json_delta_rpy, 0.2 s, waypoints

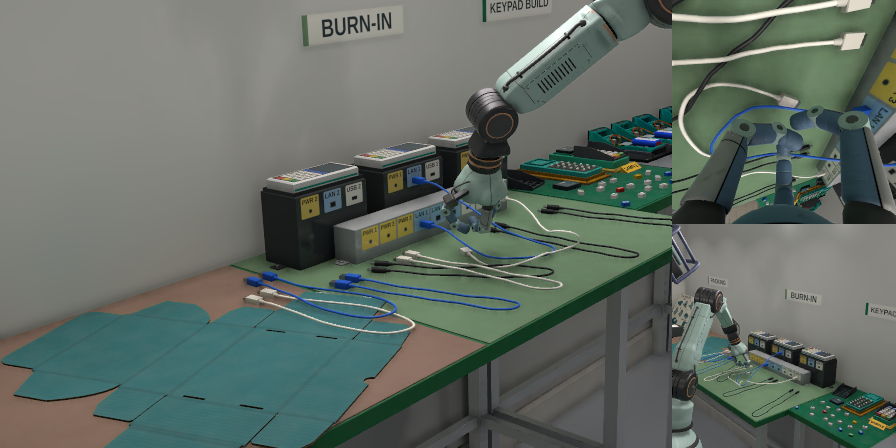R 464 239 844, 30 -17 -94, 81 -47 35, 14, tips 0 13 119, 14 8 133, -14 8 133. Base. Camera -528 1545 1338, 69 -67 -27, -70 -71 -6

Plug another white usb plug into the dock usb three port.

{"arm": {"grip": 0.14, "thumb": {"thumb_x": 0.0, "thumb_y": 10.0, "thumb_z": -11.0}, "index": {"index_x": 0.6, "index_y": 0.7, "index_z": -0.1}, "middle": {"middle_x": -0.1, "middle_y": 0.4, "middle_z": -0.1}}, "base": {"forward": 0.2, "left": 0.0, "turn_left": 0.0}}
